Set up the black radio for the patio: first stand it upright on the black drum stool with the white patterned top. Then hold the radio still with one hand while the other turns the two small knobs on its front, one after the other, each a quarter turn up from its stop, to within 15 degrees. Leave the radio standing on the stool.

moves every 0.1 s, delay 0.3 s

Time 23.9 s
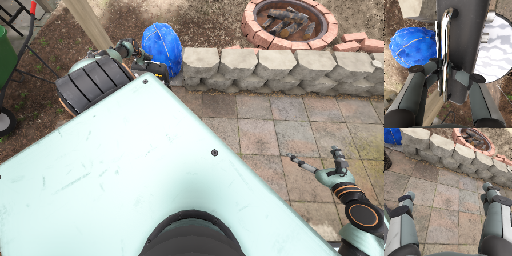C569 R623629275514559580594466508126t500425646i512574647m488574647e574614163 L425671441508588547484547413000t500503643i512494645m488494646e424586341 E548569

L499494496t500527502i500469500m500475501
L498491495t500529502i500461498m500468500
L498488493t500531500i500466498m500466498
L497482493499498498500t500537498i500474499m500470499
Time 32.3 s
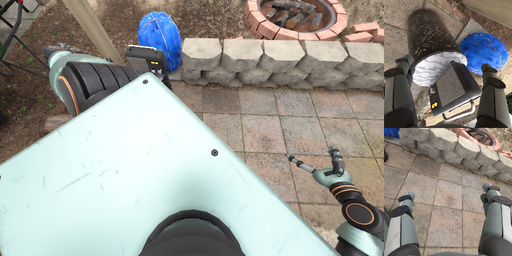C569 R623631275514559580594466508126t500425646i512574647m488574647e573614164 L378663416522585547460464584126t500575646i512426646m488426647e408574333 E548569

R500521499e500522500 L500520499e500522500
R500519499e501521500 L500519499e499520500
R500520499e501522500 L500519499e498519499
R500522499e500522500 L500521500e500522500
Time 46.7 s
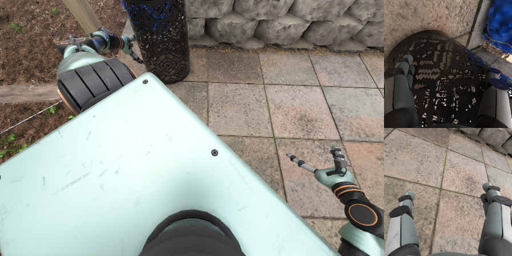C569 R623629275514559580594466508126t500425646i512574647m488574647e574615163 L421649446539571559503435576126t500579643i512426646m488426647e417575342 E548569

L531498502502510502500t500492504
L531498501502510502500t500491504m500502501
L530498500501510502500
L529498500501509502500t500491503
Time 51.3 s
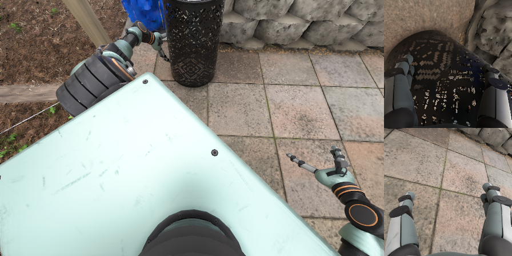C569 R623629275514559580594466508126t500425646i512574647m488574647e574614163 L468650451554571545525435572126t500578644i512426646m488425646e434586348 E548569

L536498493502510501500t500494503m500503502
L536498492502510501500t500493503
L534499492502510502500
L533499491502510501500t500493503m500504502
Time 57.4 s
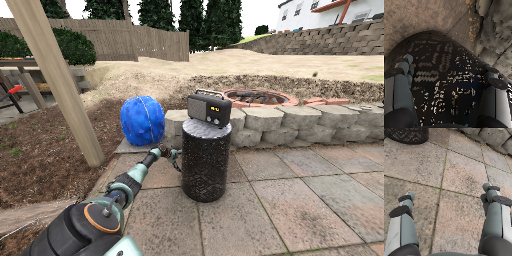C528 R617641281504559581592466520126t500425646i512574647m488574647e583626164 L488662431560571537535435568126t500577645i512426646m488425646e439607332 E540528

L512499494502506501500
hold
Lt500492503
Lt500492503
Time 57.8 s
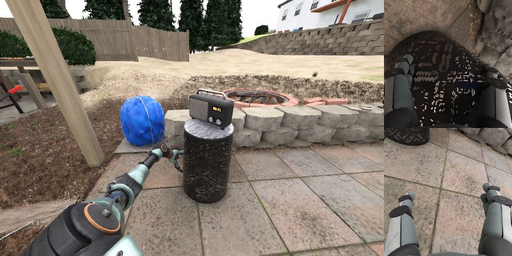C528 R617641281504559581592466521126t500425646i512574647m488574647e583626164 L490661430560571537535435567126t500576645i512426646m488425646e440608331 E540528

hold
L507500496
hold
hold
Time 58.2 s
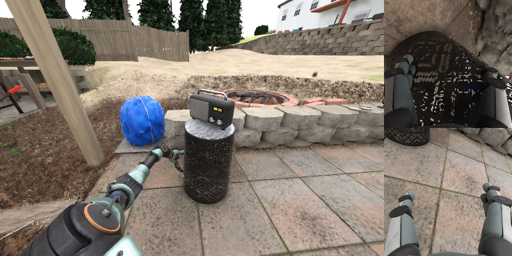C528 R617641281504559581592466521126t500425646i512574647m488574647e583626164 L491661430561571536536435567126t500575646i512426646m488427647e440608331 E540528

Lm500502501
Lm500501500
Lt500495502
Lt500496501m500499500
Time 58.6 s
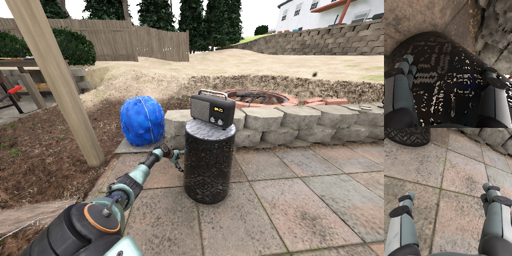C528 R617641282504559581592466521126t500425646i512574647m488574647e583626164 L492661429561570536537434566126t500574646i512426646m488429648e440608331 E540528

Lm500497499
Lt500498500
Lm500498499
Lt500500501
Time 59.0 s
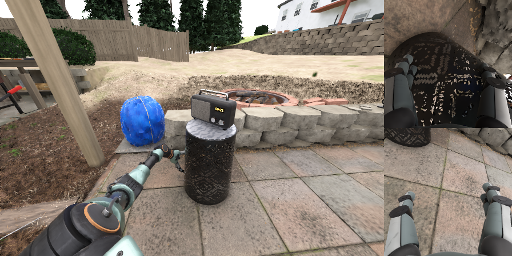C528 R617641282504559581592466521126t500425646i512574647m488574647e583626164 L492661429562570536538434565126t500572647i512426646m488429648e440608331 E540528

Lt500501500
hold
L497501500498500501500t500501499
L490504502495499502500t500502499
L489508501493498502500
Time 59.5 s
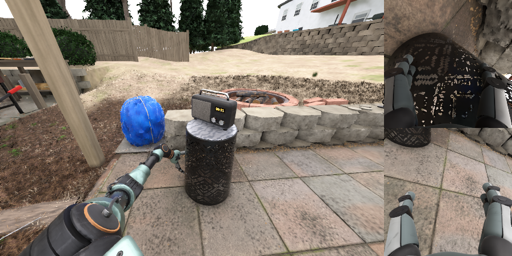C528 R617641282504559581592466521126t500425646i512574647m488574647e583626164 L492662429561571535539434565126t500572647i512426646m488426647e441608331 E540528

L493512499491497503500t500502499
L498514496490497503500
L500513496490497503500t500501500
L503512494491498503500
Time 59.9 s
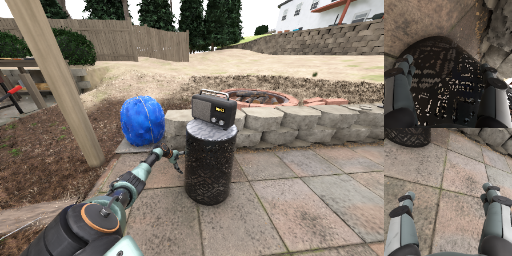C528 R617641282504559581592466521126t500425646i512574647m488574647e583626164 L489665429559575530539440570126t500574646i512426646m488426646e443607333 E540528

L508510493492498503500
L511507493494499502500
L511502495
L513499494500501500500
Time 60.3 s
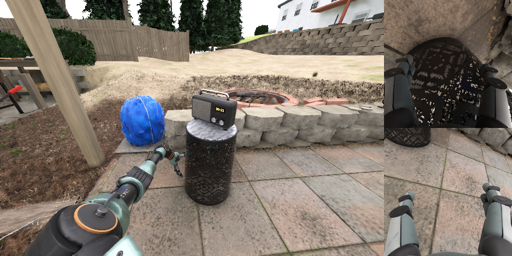C528 R617641281504559581592466521126t500425646i512574647m488574647e583626164 L490671427555580522538452579126t500575645i512426646m488426646e450604337 E540528

L518499492500502500500
L525499489500504500500
L533498486500506499500
L538498483501508499500t500496501
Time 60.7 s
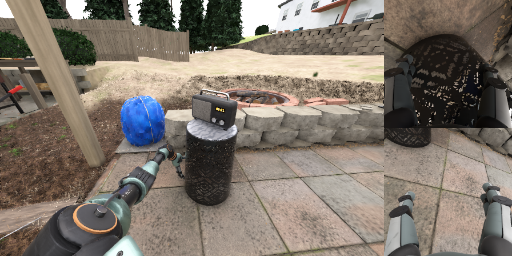C528 R617641281504559581592466521126t500425646i512574647m488574647e583626164 L493672425554582520537456582126t500577645i512426646m488426646e452604337 E540528

L539498482t500495502
L535498483501507500500t500494502
L531498483501507500500t500493503m500502501
L527499484501507499500t500492503
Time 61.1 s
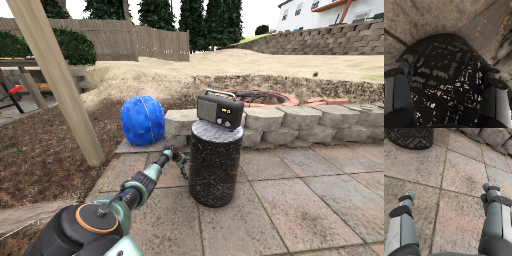C528 R617641281504559581592466520126t500425646i512574647m488574647e584626163 L502672421554582519538457582126t500579644i512426646m488425646e453608334 E540528

L522499487t500491504m500503502
L516498490t500490504
L512498492501506500500t500489505m500504502
L506498495m500505502
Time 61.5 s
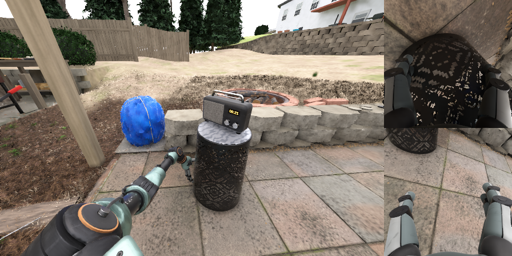C528 R617641281504559581592466520126t500425646i512574647m488574647e583626164 L510672417554582518540457581126t500579643i512426646m488424646e455611332 E540528

L501496498t500489505
L496496499t500489504m500504501
L493496500
L493497500m500499499
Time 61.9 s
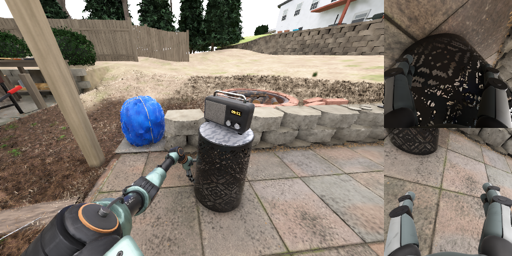C528 R617641281504559581592466521126t500425646i512574647m488574647e583626164 L511672416555582517540457580126t500577645i512426646m488426647e456612331 E540528

L496498501t500498501m500497499
Lt500506498
L499498500t500508497
L500498500
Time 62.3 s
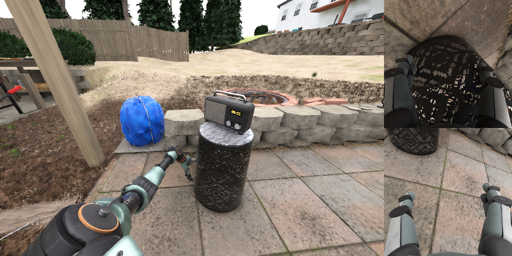C528 R617641282504559581592466521126t500425646i512574647m488574647e583626164 L509671417555582516543456579123t500567648i512426646m488428647e455611332 E540528

R501499499 L501499500
R501498499 L501498500
R500495499e500496499 L501494499e500496500
R500491499e499492500 L500490500e500491500
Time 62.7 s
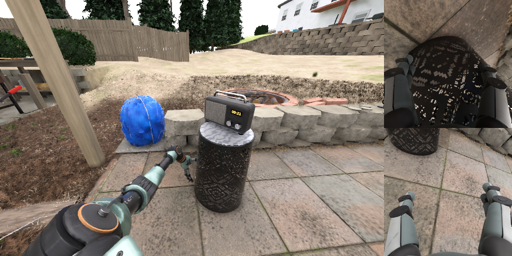C528 R617641282504559581592466521126t500425646i512574647m488574647e583626164 L509671417555582515544456578126t500574646i512426646m488426647e455611332 E540528

R500487499e499487500 L500486500e501486500
R500483500e499484501 L500483500e501483500
R500479500e500480501 L500478499e500480500
R500475500e501478501 L500475499e499478500
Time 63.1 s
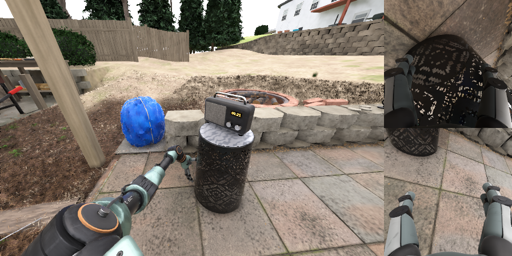C528 R617641281504559581592466520126t500425646i512574647m488574647e583627164 L509670417555582515544456578126t500575646i512426646m488426647e455611332 E540528

R500473499e503477500 L499472500e498478500
R500472500e503477500 L500472500e499478500
R500476500e501478500 L500476500e500478500
R499479500e499480501 L500480499e501479500
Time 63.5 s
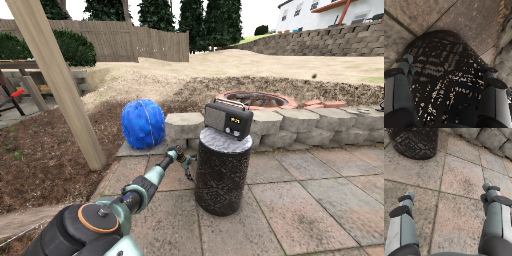C528 R617641281504559581592466521126t500425646i512574647m488574647e584626164 L509670417555582515544456578126t500575646i512426646m488426647e454611332 E540528

R499478499e499479500 L500478500e501479500
R500478499e500479500 L500477500e500479500
R500479500e499480501 L500478500e500479500
R500478500e500480501 L499477500e500479500
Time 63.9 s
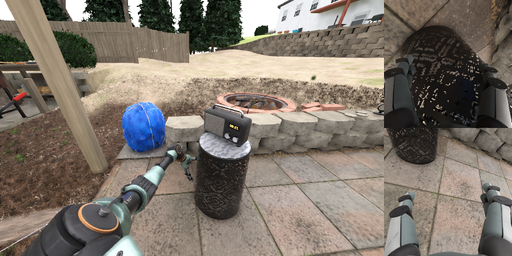C528 R617639281504559581592466521126t500425646i512574647m488574647e584627164 L509669417555582515544456578126t500575646i512426646m488426647e454612332 E540528

R500478500e500480501 L500478500e500479500
R500479499e500480500 L500479499e501479500
R500479499e499479501 L500479499e501479500
R500479499e498479501 L499479499e501478500
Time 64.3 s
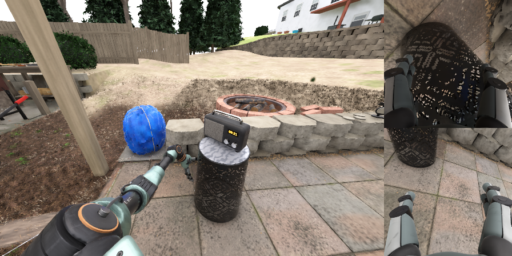C528 R617639281504559581592466521126t500425646i512574647m488574647e584626164 L509669417555582515544456578126t500575646i512426646m488426647e454612332 E540528

R500478500e499479501 L500477500e501478500
R500478500e499479501 L500477500e501478500
R500477500e500479501 L500476500e501479500
R499478499e499479501 L500478499e501478500
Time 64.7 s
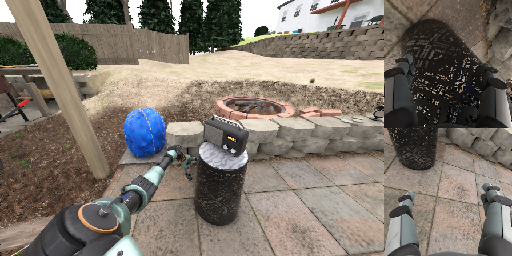C528 R617639281504559581592466520126t500425646i512574647m488574647e584627164 L509669417555582515544456578126t500575646i512426646m488426647e454612332 E540528

R499477499e499478500 L500477500e501478500
R500477499e500479501 L500477499e501478500
R500477500e500479501 L500476500e500478500
R500478500e500479501 L499477500e500478500
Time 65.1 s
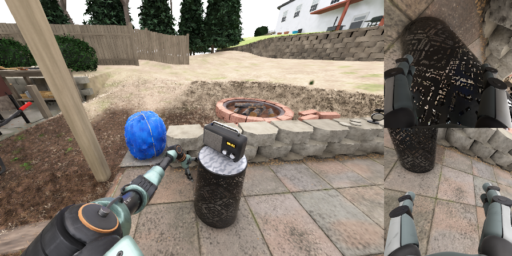C528 R617639281504559581592466521126t500425646i512574647m488574647e584627164 L509669417555582515544456578126t500575646i512426646m488426647e454612332 E540528

R500478500e499479501 L499478500e501478500
R500479499e499479501 L500478499e501478500
R500477499e500479500 L500477499e501478500
R500477499e500479501 L500477499e501478500
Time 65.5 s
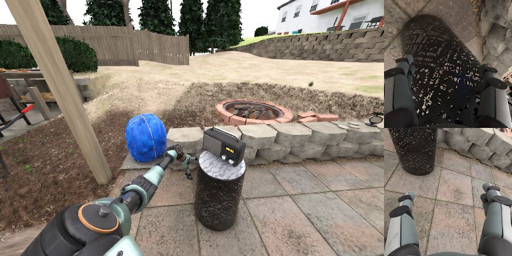C528 R617639281504559581592466521126t500425646i512574647m488574647e584627164 L509669417555582515544456578126t500575646i512426646m488426647e454612332 E540528

R500477500e500479501 L500477500e501478500
R500479500e499480501 L500479500e501479500
R500479499e499480501 L500479500e501479500
R499481499e497480501 L500481499e502479500
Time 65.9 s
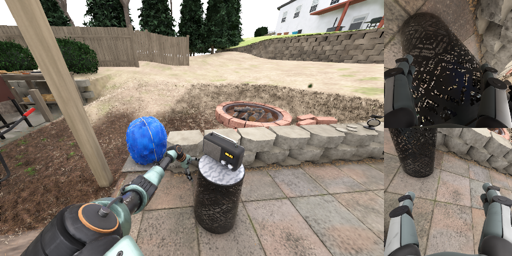C528 R617639281504559581592466521126t500425646i512574647m488574647e584626164 L509669417555582515544456578126t500575646i512426646m488426647e454612332 E540528

R499485499e495482501 L500484499e503479500
R500490500e496488502 L500488499e503485501
R500494500e499494501 L500493500e501492501
hold
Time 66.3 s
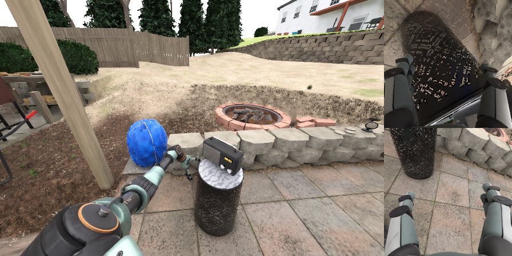C528 R617640281504559581592466521126t500425646i512574647m488574647e584626164 L509670417555582515544456578126t500575646i512426646m488426647e454611332 E540528

R500498499
hold
hold
hold
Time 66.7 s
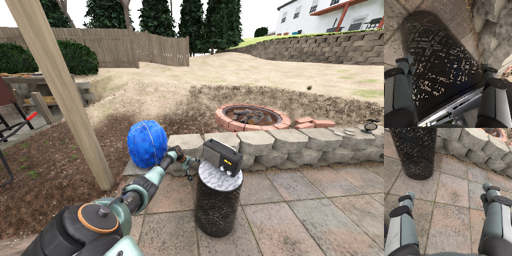C528 R617641281504559581592466521126t500425646i512574647m488574647e583626164 L509671417555582515544456578126t500575646i512426646m488426647e455611332 E540528

R499496502t500505500i500495500m500495500 L490496503501502500500t500492500i500508500m500508500
R498494505501499501500 L480494506502504501500t500488500i500512500m500512500
R497493509501498502500t500502500i500499500m500499500 L476490507505508502500t500489500i500512500m500511500
R496493510501497502500t500508503i500494502m500494502 L480487505507513504500t500491499i500511499m500510499
R496491512501497502500t500501500i500499500m500499500 L485484503508515505500t500493500i500511500m500511500
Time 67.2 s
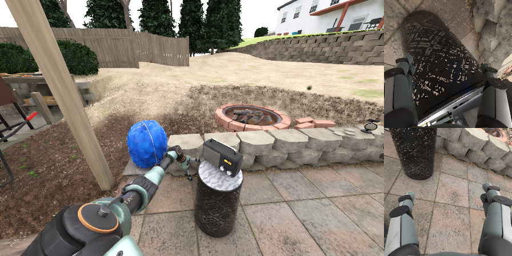C528 R617641282504559581592466521126t500426646i512573647m488573647e583626164 L508671417555582515544456578126t500573646i512427647m488427647e454610332 E540528

R495490513501497502500t500508502i500493502m500493502 L489482502509516505500t500494500i500512500m500511500
R495489515501496503500t500514502i500488502m500488502 L493483500508517504500t500494500i500512500m500512500
R495488517502495503500t500520503i500484503m500484503 L496483500508517504500t500494500i500512500m500511500
R494487520502495504500t500493498i500505498m500505498 L498482499509517505500t500493500i500512500m500511500
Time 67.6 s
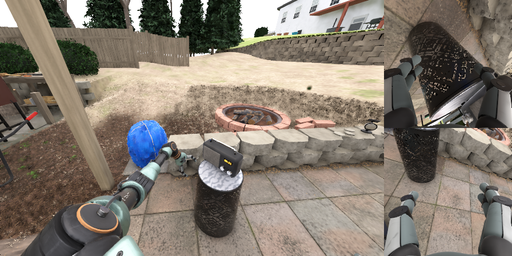C528 R616638286499558582592468523117t500433647i512567648m488567648e582629171 L499666420554583514558452565100t500560646i512443646m488442647e450607335 E540528

R494486520502495503500 L499482498509517505500t500492500i500512500m500512500
R494486519502495503500t500484496 L499482498509516505500t500491500i500512500m500512500
R494486520502494504500 L501482498509517504500t500491500i500512500m500512500
R494487520502494504500 L502483497508517504500t500491500i500512500m500512500
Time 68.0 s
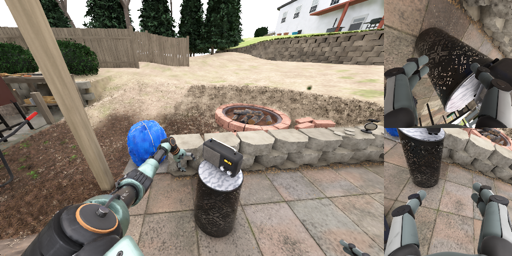C528 R613634293492556583592472529092t500446649i512556650m488556650e582632182 L497659420551585512575449543080t500553646i512457647m488455647e449605336 E540528

R494487520502494504500 L503482497508517505500t500491500i500510500m500511500
R494486519502494504500 L504481497509517505500t500489500i500505500m500506500
R494486519502494504500 L504482497509516505500t500488500i500504500m500505500
R494486520502494504500 L504482497509517505500t500488500i500502500
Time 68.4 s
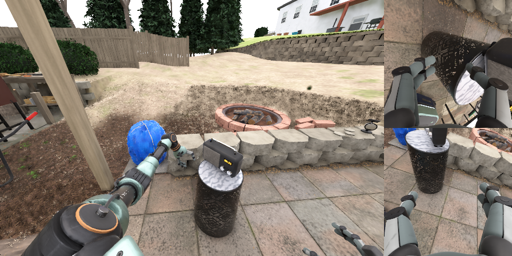C528 R610628302482553583590476535120t500431646i512568647m488568647e582633194 L497653419548587510585451517056t500543646i512470647m488469647e448604336 E540528

R494486520502495503500 L505482497509517505500t500496499i500505499m500505499
R494486519502495503500 L506482496508517504500t500488496i500511497m500511497
R494486518502495504500 L506482496508516504500t500496499i500502499m500502499
R494485518502495504500 L507482497509516505500t500488497i500506498m500506498
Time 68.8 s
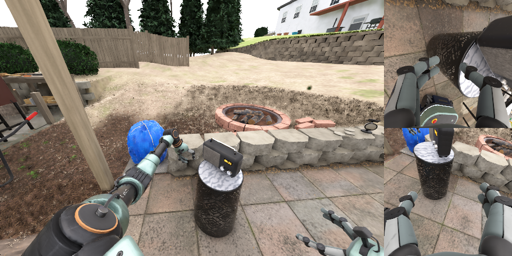C528 R608623310472549582588480542121t500430645i512568647m488568647e582632206 L499646418544589511590457490036t500530646i512476647m488476647e448604337 E540528

R494485518502495504500 L507482497509517505500t500502502i500494502m500494502
R493484519502495504500 L508481497509517505500
R493485518502496504500 L508481497509517505500
R493484518502496503500 L509481497509517505500
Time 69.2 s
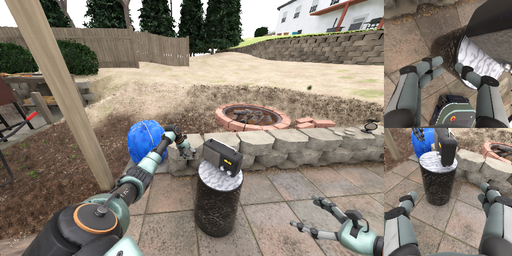C528 R605617318463546581586483548121t500430645i512568647m488568647e583629217 L501639417540591512587466464022t500522644i512482645m488482645e450603337 E540528

R493484517502496503500 L509482497508516505500m500499500
R492483516502496503500 L510482496508516505500
R492484516502497504500 L511482497509516505500
R492483516501497503500 L512481497509517505500
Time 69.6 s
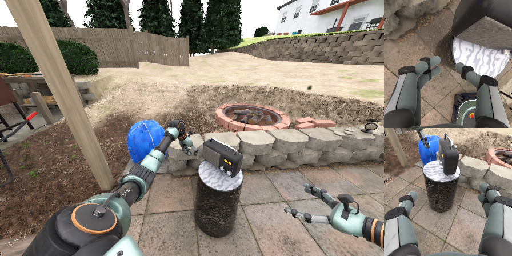C528 R602611326456541580583486553121t500430645i512568647m488568647e583626226 L504632416537592514577478440029t500524646i512478647m488477647e452602338 E540528

R492483516501497503500 L513481497509517505500
R492483516501497503500 L513481496509516504500
R492483515502497503500 L514481496509516504500
R491482515502497503500 L515481496509517505500
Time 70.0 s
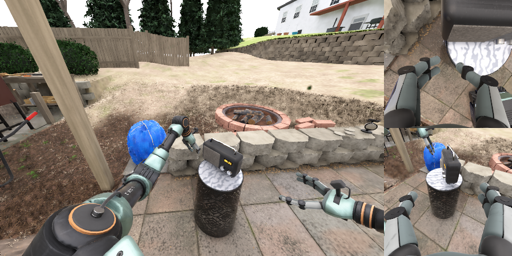C528 R598605334450537578581489558121t500430645i512568647m488568647e583621234 L509625415534592517561492421030t500524646i512477647m488477647e457601339 E540528

R491482514501498503500 L515481496509516505500
R491482514501498503500 L516482495509516505500
R491482514501498503500 L516482495509516504500
R491482514501498503500 L517482494509517504500
